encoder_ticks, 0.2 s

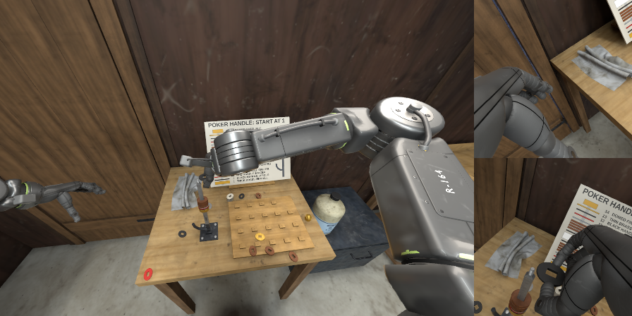R joints 108 33 -96 126 61 -73 113, 461 6 298, 5 36 -93, 100 -9 2, 12, tips 14 22 91, 14 55 92, 5 37 53, -8 36 47, -18 35 43. L joints 110 78 -120 94 117 -44 -6, 521 370 202, -9 -33 -94, -97 26 0, 81, tips 13 10 103, 18 -89 104, 3 -90 105, -11 -90 102, -24 -88 86. Torso joints 719. Base. Camera 138 -16 621, 76 -16 -62, -21 -98 0
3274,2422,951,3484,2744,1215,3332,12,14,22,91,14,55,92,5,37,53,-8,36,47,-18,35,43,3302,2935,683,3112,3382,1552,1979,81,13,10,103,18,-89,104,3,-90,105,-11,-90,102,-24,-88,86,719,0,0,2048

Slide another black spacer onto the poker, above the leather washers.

3294,2389,931,3465,2752,1228,3360,0,14,26,89,16,48,89,5,37,53,-8,36,47,-18,35,43,3302,2935,683,3112,3382,1552,1979,81,13,10,103,18,-89,104,3,-90,105,-11,-90,102,-24,-88,86,719,0,0,2048
